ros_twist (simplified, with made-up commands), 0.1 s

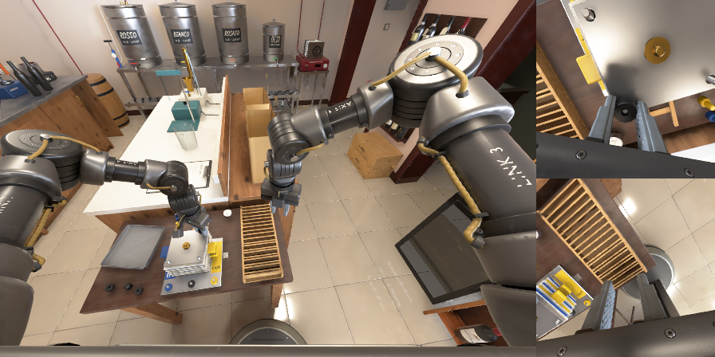R 464 -37 1122, 0 0 -100, -26 -97 0, 30. L 474 264 968, 0 0 -100, 42 91 0, 26. Base. Head 0 46. Camera 130 0 1616, 70 0 -72, 0 -100 0

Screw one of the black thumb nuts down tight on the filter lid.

right_twist: {linear: {x: 0.000, y: 0.000, z: 0.000}, angular: {x: 0.00, y: 0.00, z: 0.00}}
right_gripper: {position: 0.030}
left_twist: {linear: {x: 0.001, y: -0.005, z: -0.001}, angular: {x: 0.00, y: 0.00, z: -2.30}}
left_gripper: {position: 0.000}
cmd_vel: {linear: {x: 0.000, y: 0.000}, angular: {z: 0.00}}
head: {pan: 0.00, tilt: 0.00}
